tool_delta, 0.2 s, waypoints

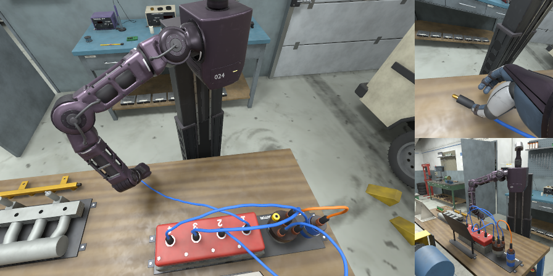R -308 743 400, -37 92 12, 49 9 87, 29, tips 12 18 104, 20 60 105, 5 60 105, -8 34 56, -18 33 50. Base. Camera 803, 0 77 64, 100 1 0

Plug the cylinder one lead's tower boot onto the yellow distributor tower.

R501501535500500500499t500502500i500497500m500498500r500500500l501500499 B500499500
